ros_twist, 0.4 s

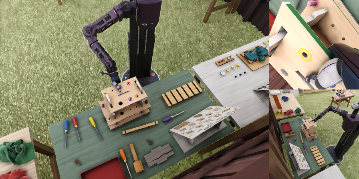R 612 -285 295, 93 35 6, 11 -11 -99, 6, tips 12 28 104, 17 47 105, 2 45 105, -10 43 102, -23 41 91. Base. Camera 1171 -281 1300, -49 9 -87, 15 99 1

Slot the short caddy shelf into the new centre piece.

twist: {linear: {x: 0.000, y: 0.000, z: -0.085}, angular: {x: -0.01, y: 0.00, z: 0.00}}
gripper: {position: 0.000}
thumb: {thumb_x: 0.003, thumb_y: 0.000, thumb_z: 0.002}
index: {index_x: 0.000, index_y: 0.000, index_z: 0.000}
middle: {middle_x: 0.000, middle_y: 0.000, middle_z: 0.000}
ring: {ring_x: 0.000, ring_y: 0.000, ring_z: 0.000}
little: {little_x: -0.001, little_y: 0.002, little_z: 0.003}
cmd_vel: {linear: {x: 0.000, y: 0.000}, angular: {z: 0.000}}
